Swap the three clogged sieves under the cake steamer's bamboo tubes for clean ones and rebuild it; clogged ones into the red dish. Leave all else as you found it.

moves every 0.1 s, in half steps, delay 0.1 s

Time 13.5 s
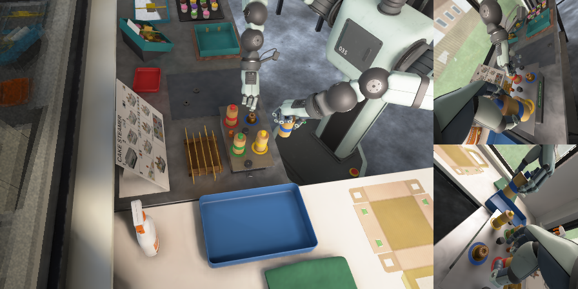C555 R539692429500600500500500400023t513514590i513564592m505536562r492534556e536617519 L560675396499600500587501450029t512482604i520440605m506440605r492464547e645610361

R510544500 L500498502
R504532501500500500500
Lt504473490m499513495
R500504502
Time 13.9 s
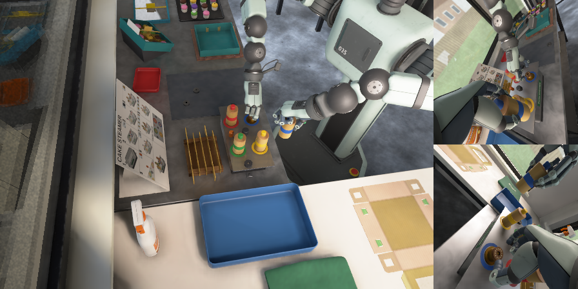C555 R541702429500600500500500400023t513514591i513564592m505536562r492534556e534621516 L560675396500600500587500450029t513482604i520440605m506440605r492464547e646610361

hold
hold
hold
R502498500
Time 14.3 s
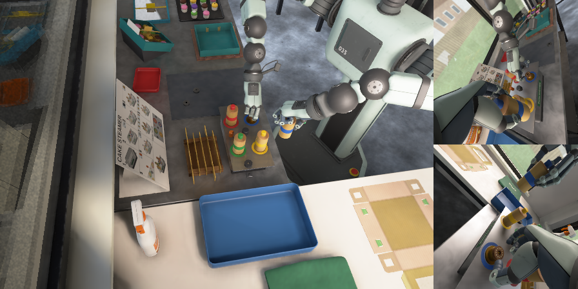C555 R541702429500600500500500400023t513514590i513564592m505536562r492534556e534622516 L560675396500600500587500450028t514481604i520440605m505441605r492464547e646610361

hold
Lt501477493i498514496m500511496
Lt500482495i499511497m500509497
hold
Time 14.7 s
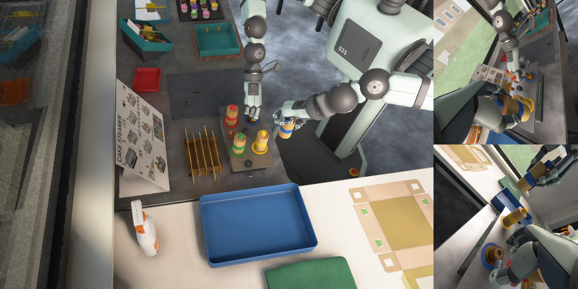C555 R541702429500600500500500400023t513514590i513564592m505536562r492534556e534622516 L560675396500600500587500450029t514481604i520440605m505441605r492464547e646610361

Lt500481495
hold
L502498502
R500500502
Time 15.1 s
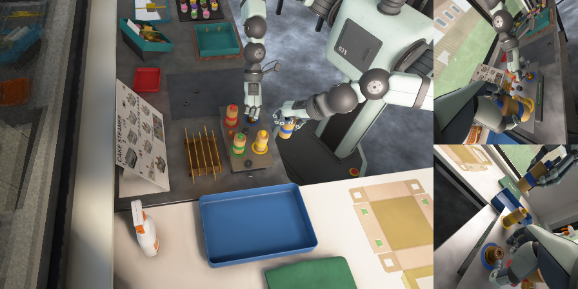C555 R541702429500600500500500400023t513514590i513564592m505536562r492534556e534622516 L560675396500600500587500450029t513482604i521440605m504441605r492464547e646610361

hold
L500498502
hold
hold
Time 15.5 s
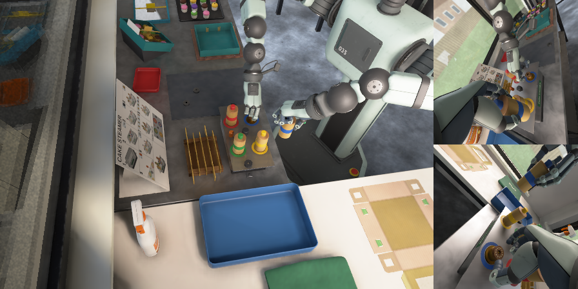C555 R541702429500600500500500400023t513514590i513564592m505536562r492534556e534622516 L560675396500600500587500450029t513482604i521441605m504441605r492464547e646610361

hold
R500500498
R498504498
R500508500
R502510500
R502510500
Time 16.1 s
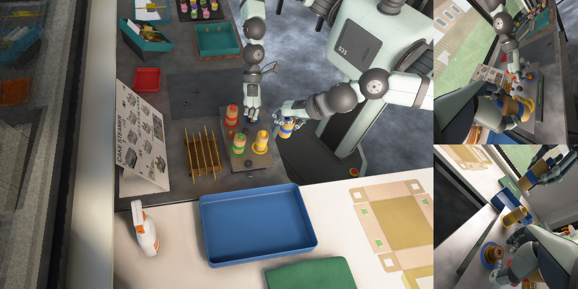C555 R540703428500600500500500400023t513514590i513564592m505536562r492534556e534622515 L560675396500600500587500450029t513482604i521441605m504441605r492464547e645610361

R502508500
R502508502
R502510502
R502510502
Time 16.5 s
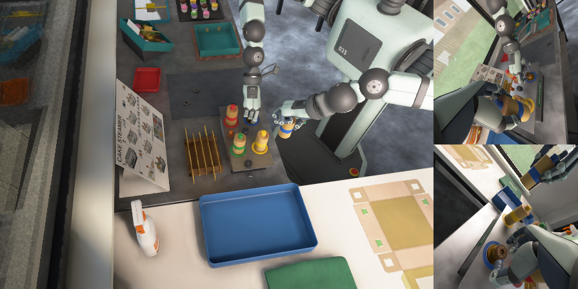C555 R540705428500600500500500400023t513514590i513564592m505536562r492534556e533624514 L560675396500600500587500450029t513482604i521441605m504441605r492464547e645610361

R502510500
R502510500
R500510500
R500510502
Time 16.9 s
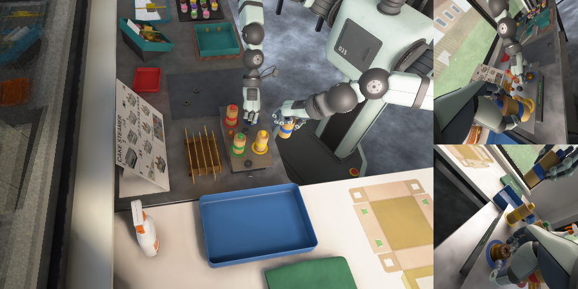C555 R540708428500600500500500400023t513514590i513564592m505536562r492534556e533625514 L560675396500600500587500450029t513482604i521441605m504441605r492464547e645610361

R502510502
R502510502
R502498502
hold
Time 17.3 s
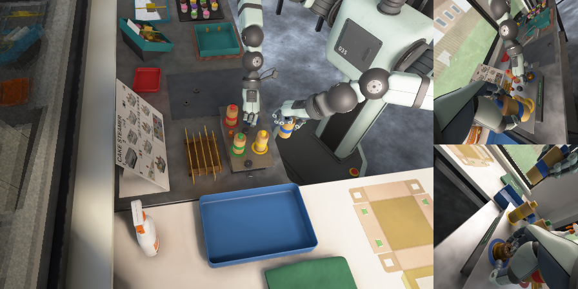C555 R540709428500600499500499400023t513514590i513564592m506536561r492534556e533626513 L560674396500600500587500450029t513482604i521441605m504441605r492464547e645610361

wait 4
Ri500499500
R500498498t501504500i501495500
R501496496
R501496496t501504500i501495500
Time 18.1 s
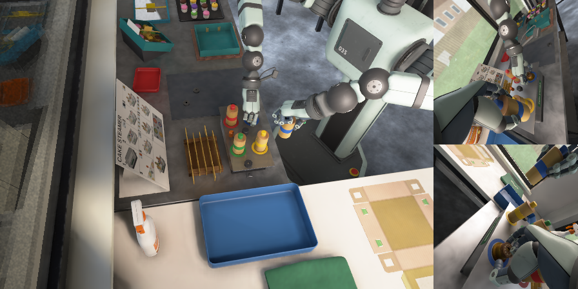C555 R540709428500600500500500400020t514516591i514562592m505536562r492534556e533626513 L560675396500600500587500450029t513482604i521441605m504441605r492464547e645610361

Ri500495500
Rt500502500i500495500
Rt500503500i500495500
Rt500498500i501495500
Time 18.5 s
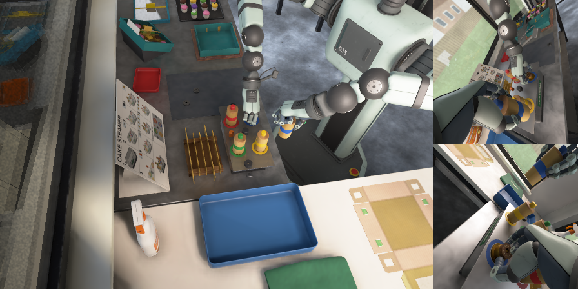C555 R540708428500600500500500400014t514519591i514556592m505536562r492534556e533625513 L560675396500600500587500450029t513482604i521441605m504441605r492464547e645610361

Rt500501499i500498499
Rt500505498i501496497m500500498r500500498
Rt500509498i501492496m500500497
R502494502t501509497i502491496r500500497
R500490500t501510497i502489496m500500497
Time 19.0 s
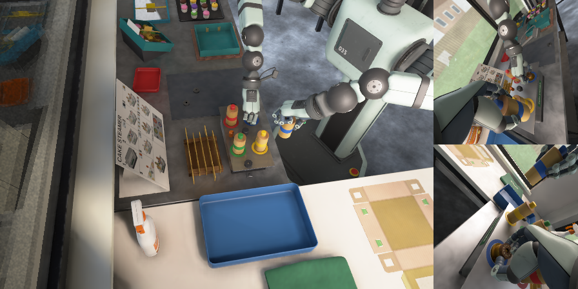C555 R540708428500600500500500400012t514520591i514555592m505536560r492534554e533625513 L560674396500600500587500450029t513482604i521441605m504441605r492464547e645610361

R500486500i502488495m500500497r500500498
R502482500r500500498
R502500502t500510495m500500497r500500498 Li497511498m501509498
R502504500
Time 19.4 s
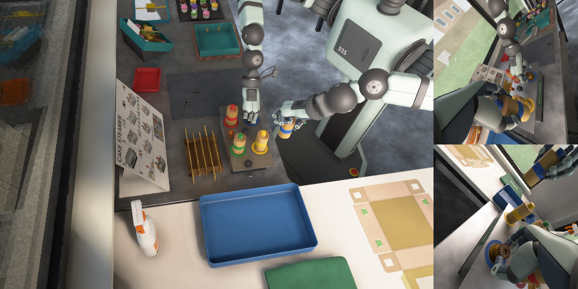C555 R540707428500600500500500400011t515521591i515553592m506536557r492534551e533624513 L560675396500600500587500450029t513482604i520440605m505441605r492464547e645610361

Ri502491495m500500497r500500498
hold
hold
Rm500501499r500501498
Rt500511495i502488494
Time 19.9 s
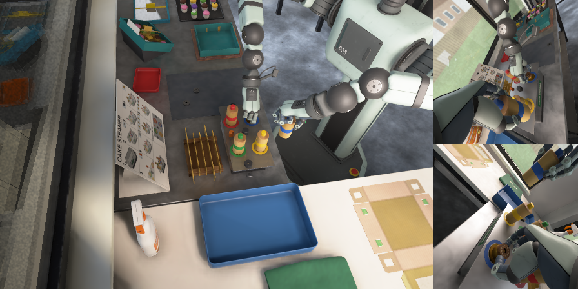C555 R540707428500600499500499400011t515521591i515554592m506537553r492535548e533625513 L560675396500600500587500450029t513482604i519440606m506441606r492464547e645610361

Rt500513494i502486493m500501499 Lt500479495i499512497m500509497
R502504500r500501499
R502502500502498500500 Lt501478494
R502498500r500501499 Lt502477493m500510496
R502494500 Li499512496
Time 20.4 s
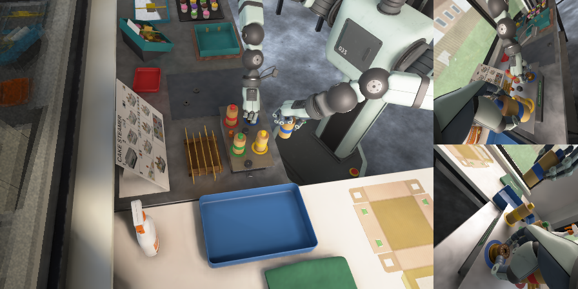C555 R540707428500600500501500400011t515521591i514554592m505538553r492536547e533624513 L560675396500600500587500450029t512482604i519440606m506440606r492464547e645610361

R502490500 Lt503476493i499513496
R504488501 Lm500511496
R502486500500500500500 Lt503475492
hold
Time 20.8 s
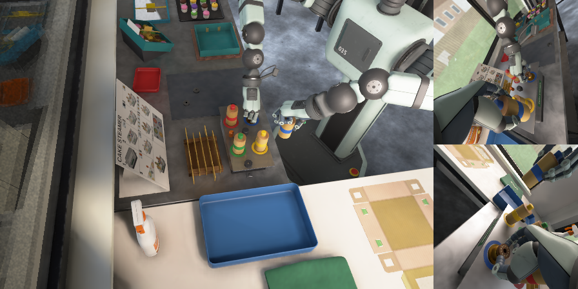C555 R540706428500600500501500400010t514523591i515553592m505538553r492536547e534623513 L560675396500600500587500450029t512482604i520441605m506441605r492464547e645610361

R502494500 Lt504474492i498514497
hold
Lt504473491i498514496m499512496
Li498515496
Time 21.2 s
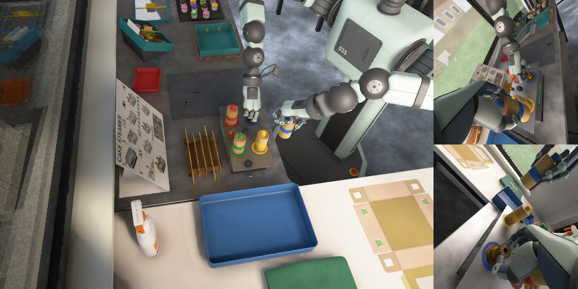C555 R540705427500600501501501400010t514523590i515553592m505538553r492536547e534623513 L560675396500600500587500450029t512482604i520440606m506441605r492464547e645610361

Lt503472490i498515495m499513495
R499482504t501510495i502489494
R495456507t501509496
R476436522t501508496i502490495
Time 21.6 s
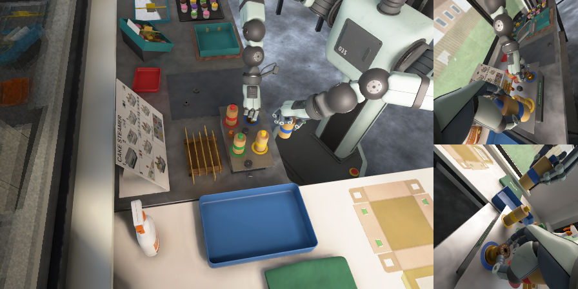C555 R540701428500600501501501400010t514523590i515554592m505538553r492536547e535620515 L560675396500600500587500450028t513482604i519440605m506441605r492464547e645610361

R452430542t501507497
R432444561500506500500t500507497i502491496
R420468573498514502500t500506497e509508573
R413488575495526503500e507524572
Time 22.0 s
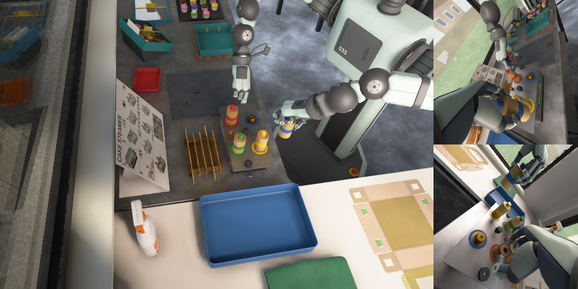C555 R529690437500600500498500400010t514523591i515554592m505538553r492536547e537617525 L560674396500600500587500450028t513482604i519440605m506441605r492464547e645610361

R413502577495538505500
R413510575495546507500i501491496
R413512574495548507500
R411516573495548507500
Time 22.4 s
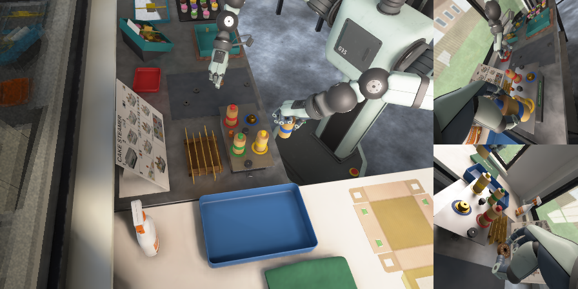C555 R507691455495600496466495406010t514523591i515554592m505538553r492536547e540623543 L560674396500600500587500450028t513482604i519440605m506441605r492464547e645610361

R410518571493548507500
R410520569493548507500
R410520567494548509500
R409522563494548509500
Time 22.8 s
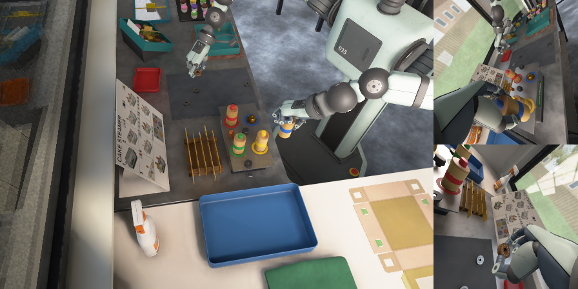C555 R489695468490599494439489422010t514523591i515554592m505538553r492536547e541627548 L560674396500600500587500450028t513482604i519440605m506441605r492464547e645610361

R407524562493548507500e492526499
R408526558493546507500
R408528558494548509500
R409530554494548509500
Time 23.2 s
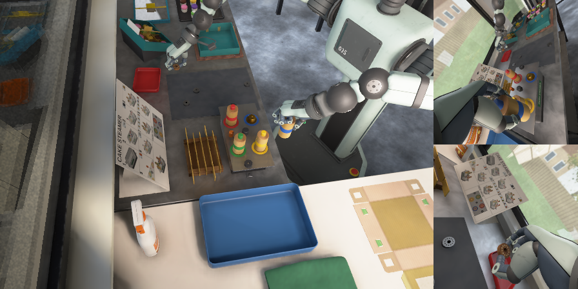C555 R466701483482598494414481452010t514523591i515554592m505538553r492536547e539632547 L560675396500600500587500450028t513482604i519440605m506441605r492464547e645610361

R409534554494548509500
R411540553495542507500
R411548551495538507500
R421558542495526505500
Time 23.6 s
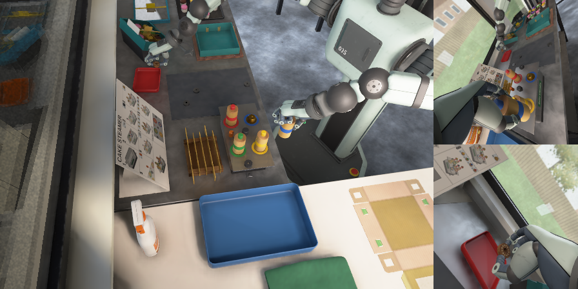C555 R448709493476597496405476479010t514523591i515554592m505538553r492536547e535636540 L560675396500600500587500450028t513482604i519440605m506441605r492464547e645610361

R435568533
R458564521
R482550509
R498528500
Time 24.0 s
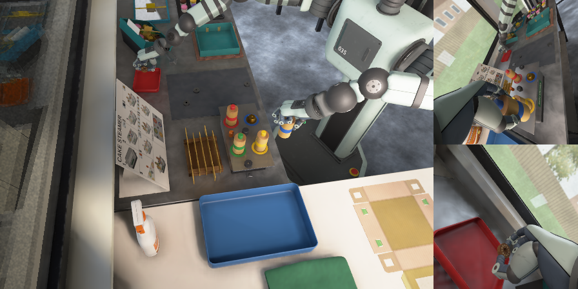C555 R436723500475597497404475487010t514523591i515554592m505538553r492536547e531648528 L560675396500600500587500450028t513482604i519440605m506441605r492464547e645610361

R502510498
hold
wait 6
R504496499
R504494499
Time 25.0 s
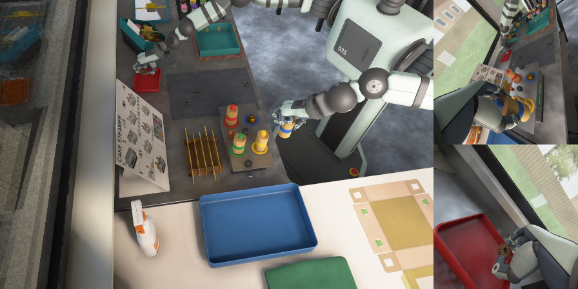C555 R435726499474597497404474487010t514523590i515554592m505538553r492536547e531652526 L560675396500600500587500450028t513482604i519440605m506441605r492464547e646610361

hold
hold
R502500500t500505498i501492496
R502510502t500503499i500496498
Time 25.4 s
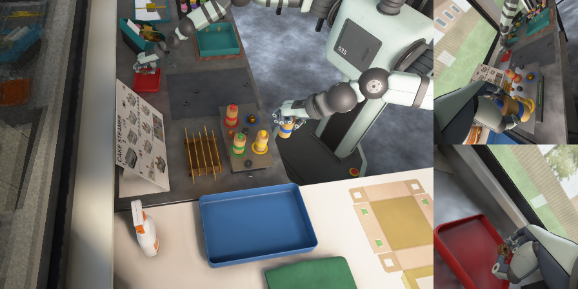C555 R436725499474597497404474487010t514523591i515554592m505538553r492536547e531651526 L560675396500600500587500450028t513482604i519440605m506441605r492464547e645610361

R501520504t500499500i500499500
R501514504i501500500
R502504500i501500500
Rt500499500i500501500
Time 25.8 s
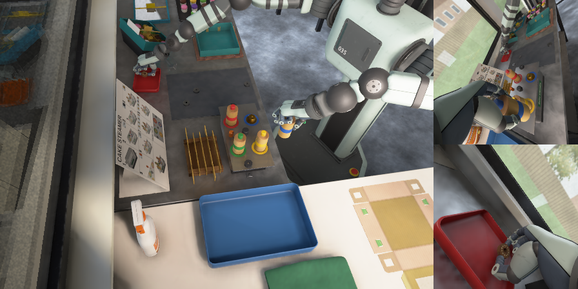C555 R435728500474597497404474487012t514522591i515555593m505538553r492536547e531654525 L560675396500600500587500450028t513482604i519440605m506441605r492464547e645610361

R504494499t500498499
R509472498t499494499i499505499m500500501r500500501
R518448493t499491499i499510498m500499505r500499504
R539432477503492496500t499493500i499509499r500498505e509442540
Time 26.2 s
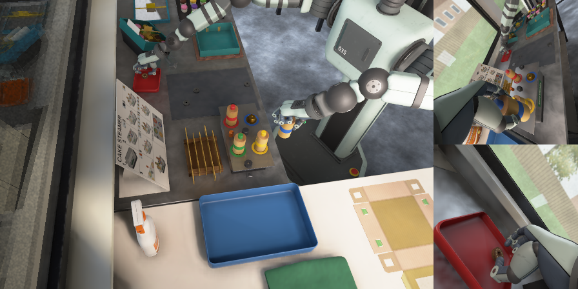C555 R436725499474597497404474487018t514518590i514559592m505538553r492536547e531652526 L560675396500600500587500450028t513482604i519440605m506441605r492464547e646610361

R559430458503482492500t500497501m500500505r500498506e514440545
R572442442504472491500m500500505e514450537
R579460435506464487500r500500503
R584476430507462485500m500500503r500500502
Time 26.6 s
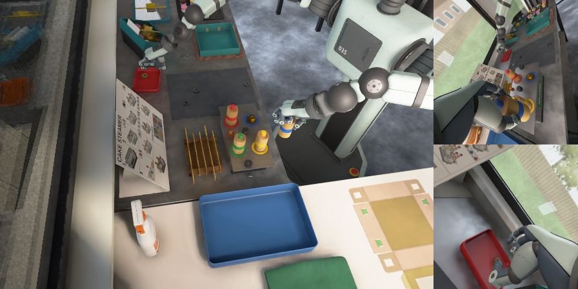C555 R449713490480598496406480472026t513513591i514566591m505537560r492534554e533640535 L560674396500600500587500450028t513482604i519440605m506441605r492464547e645610361

R585486426507462485500
R585498426506460487500
R582510428506460487500
R580526431507462485500i500499500
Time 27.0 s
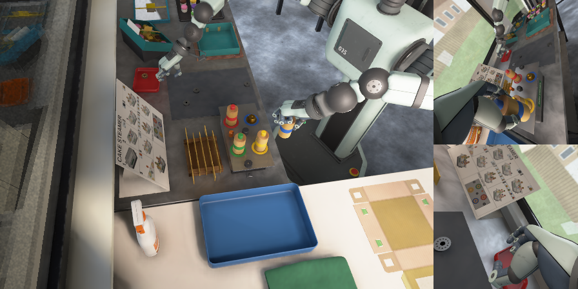C555 R469711473492600497419492442026t513513591i514566591m505537562r492534555e534633535 L560675396500600500587500450028t513482604i519440605m506441605r492464547e645610361

R575542436506464487500e488512467
R553554455504474491500
R531556473501484494500
R514546490501492496500
